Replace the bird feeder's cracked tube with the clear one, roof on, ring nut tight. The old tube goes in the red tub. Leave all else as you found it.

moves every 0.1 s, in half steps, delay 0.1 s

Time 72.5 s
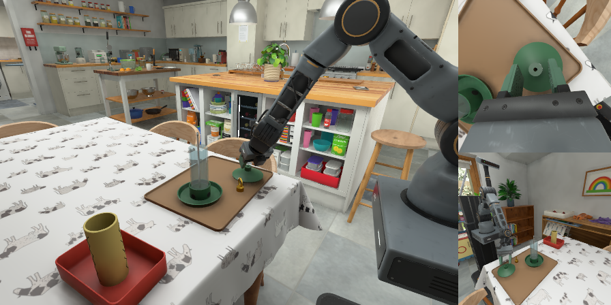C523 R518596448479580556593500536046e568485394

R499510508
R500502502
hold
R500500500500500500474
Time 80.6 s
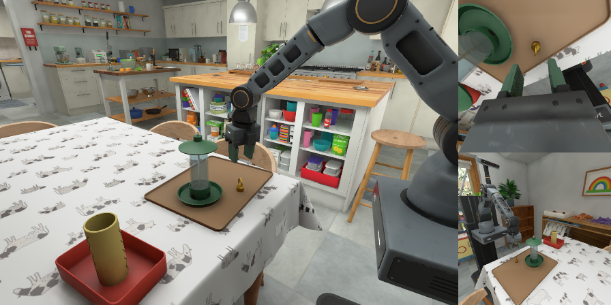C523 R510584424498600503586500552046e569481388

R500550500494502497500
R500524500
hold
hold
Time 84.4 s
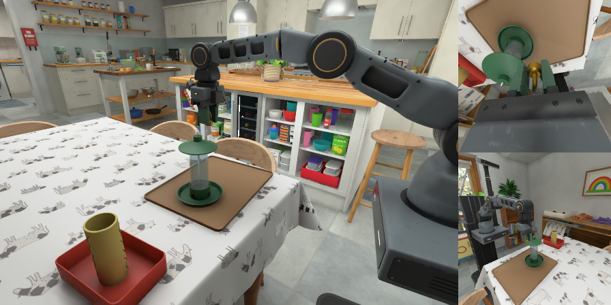C523 R481551433500600500562500578025e556500392

R479480414500488500500
R488500426498490500500
R496518455
R498524482500498502500
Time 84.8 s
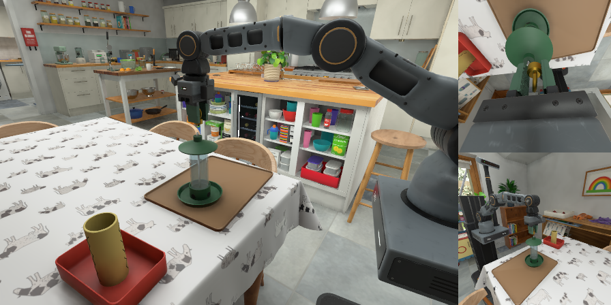C523 R477548416500600500555500584025e556494385

R499516496
R500504500
hold
hold
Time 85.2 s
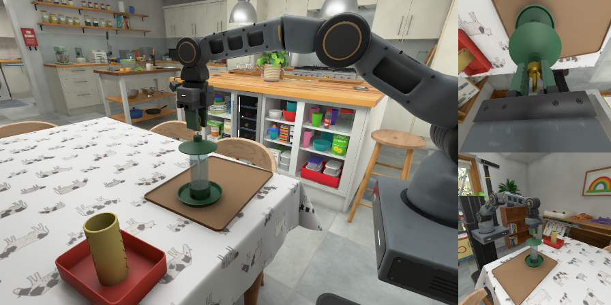C523 R477551415500600500555500584025e556494384

hold
R500502498
R501506496
R500510498
R502514500
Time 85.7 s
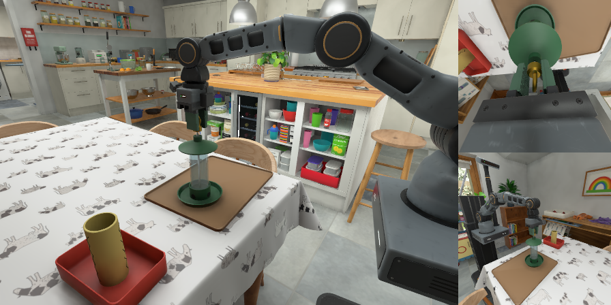C523 R477552415500600500555500584025e556494384

R502514500
R500510500
R500508500
hold
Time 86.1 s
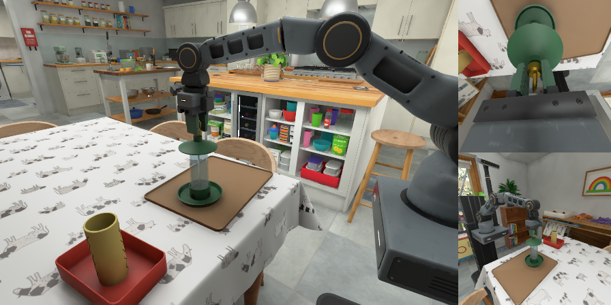C523 R477555415500600500555500584025e556494384

hold
R500504500500546498500
R500504500498592500500
R500504500498610500500
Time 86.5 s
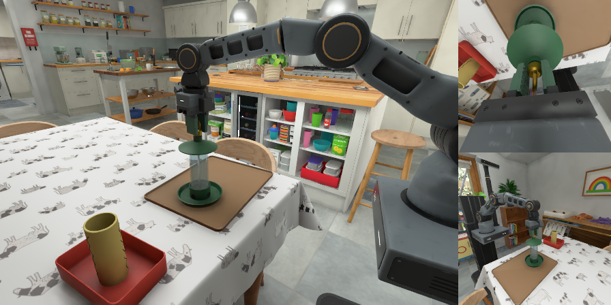C523 R477555415500600500579500561025e556494384

R500504498498612500500
R500504498498614500500
R500504498498612500500
R500504498498612500500
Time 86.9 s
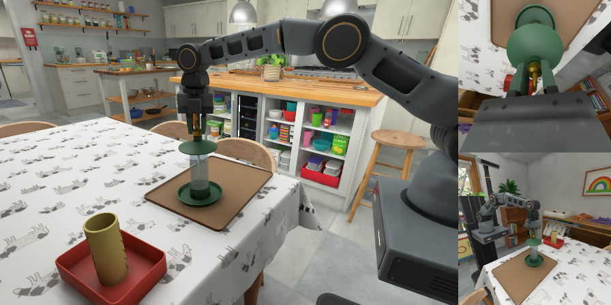C523 R477555415500600500598500482025e556494384

R500506500498612500500
R500506500500612500500
R500506500500614500500
R500506500498614500500
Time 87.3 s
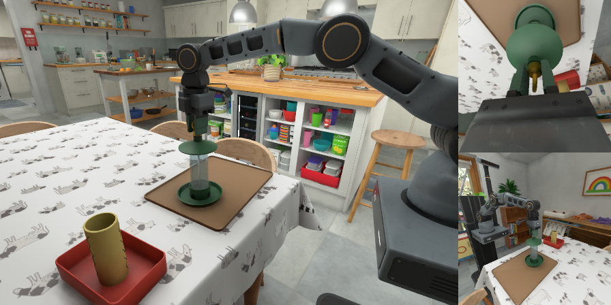C523 R477555415500600500552500415025e556494384

R500506500498612502500
R500506500500612502500
R500506500500612500500
R500506500498612500500
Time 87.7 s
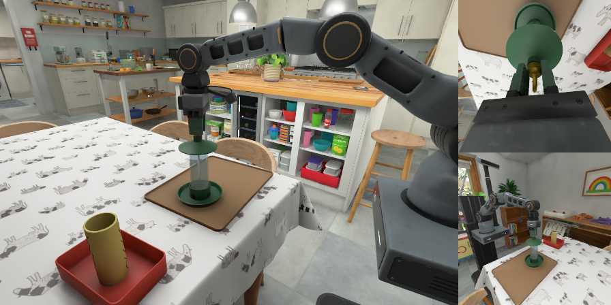C523 R477555415500600500472500404025e556494384

R500506500498612500500
R500506500498612500500
R500506500498614500500
R500506500498614500500
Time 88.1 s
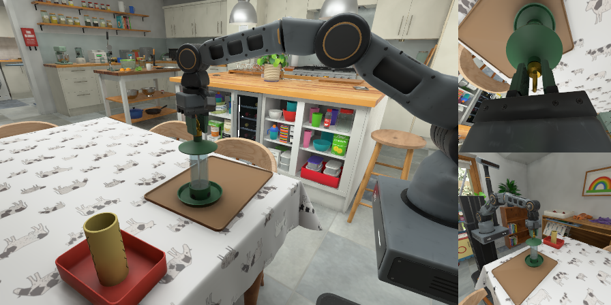C523 R477555415500600500410500457025e556494384

R500506500498612502500
R500506500498612502500
R500506500498612502500
R500506500500612500500
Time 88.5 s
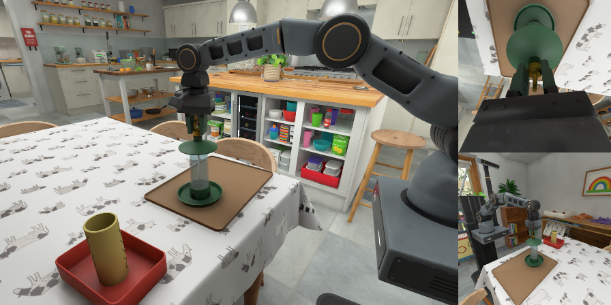C523 R477555415500600500407500538025e556494384

R500506500500614500500
R500506500500614502500
R500506500500612502500
R500506500498612500500
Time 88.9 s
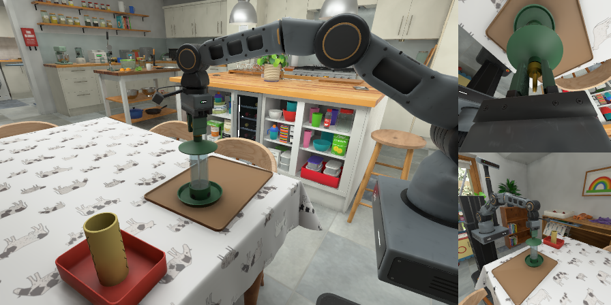C523 R477555415500600500466500594025e556494384

R500506500498606500521
R502506500500566500500
R502506500500524500500
hold
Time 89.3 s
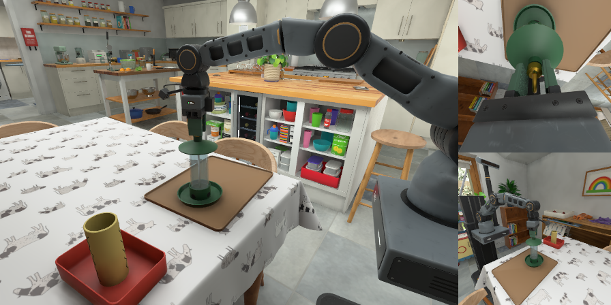C523 R477556415500600500516500599038e556494384

hold
hold
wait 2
R500500500500454500500
R500500500500408500500
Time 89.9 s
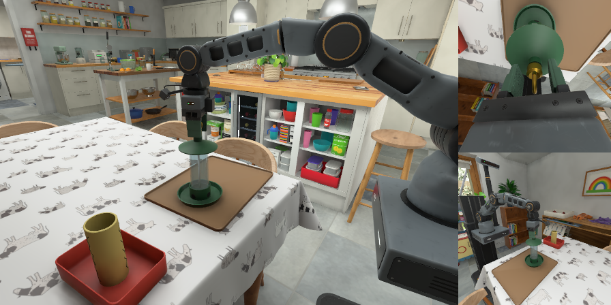C523 R478556415500600500512500599046e556494384

R500500500500390500500
R500500500500388500500
R500500500500388500500
R500500500502390500500
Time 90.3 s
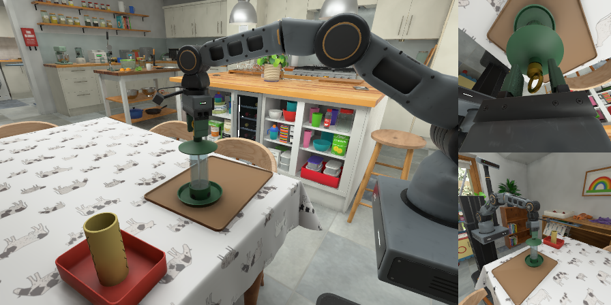C523 R477556415500600499435500576046e556494384

R500500500502390500500
R500498500500388498500
R500498500500388498500
R500500500500390500500
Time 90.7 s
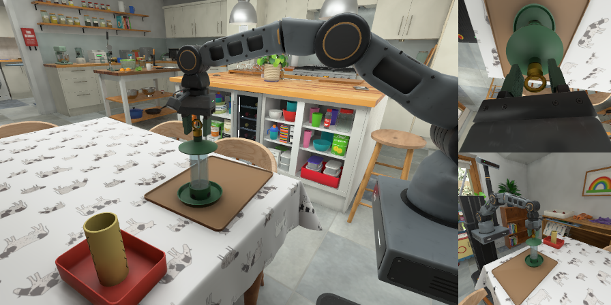C523 R477555415500600500400500503046e556494384

R500500500500390500500
R500500500500388500500
R500500500500388500500
R500500500502390500500
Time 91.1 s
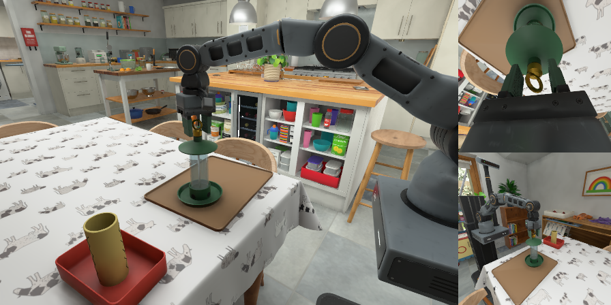C523 R477556415500600499431500428046e556494384

R500500500502390500500
R500500500500388500500
R500500500500388500500
R500500500500390500500
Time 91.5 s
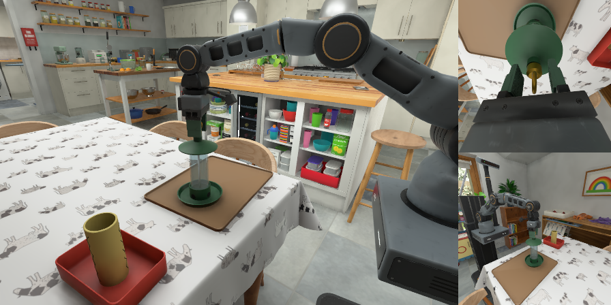C523 R477556415500600500507500400046e556494384

R500498500502390500500
R500500500502388500500
R500500500502388500500
R500500500500390498500
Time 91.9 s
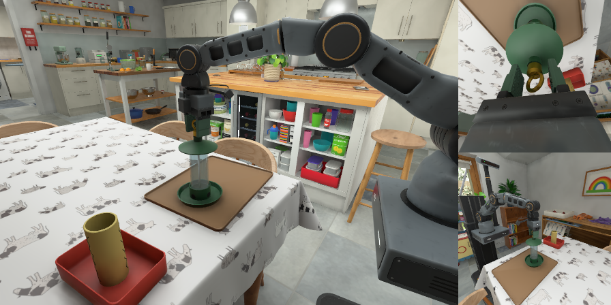C523 R477555415500600500579500439046e556494384

R500498500500390498500
R500500500500388500500
R500500500500388500500
R500500500502390500467
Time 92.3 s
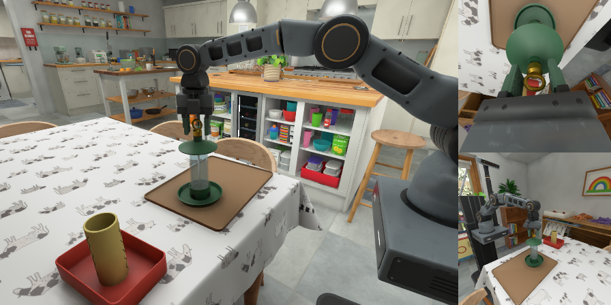C523 R477555415500600500598500518046e556495384

R500500500502390500500
R502498500500396500500
R502500500500436500500
R500500500500478500500
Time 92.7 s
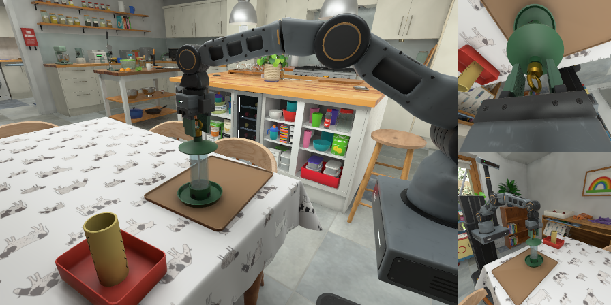C523 R477555415500600500558500581031e556494384

hold
R500500500500500500490
R500500500500500500490
R500500500500508500490
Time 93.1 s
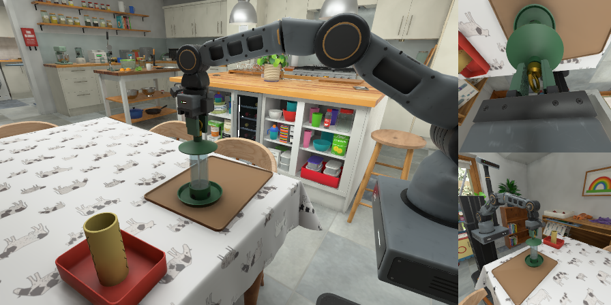C523 R477555415500600500555500584025e556494384

R500500500500546500500
R500500500498588500500
R500500500498608500500
R500500500500610500500
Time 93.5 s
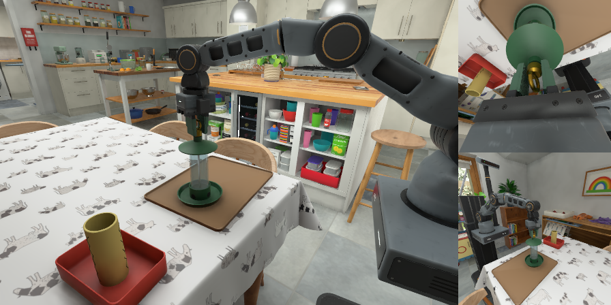C523 R477555415500600500590500543025e556494384

R500500500500612502500
R500500500500612502500
R500500500500610502500
R500500500500610502500
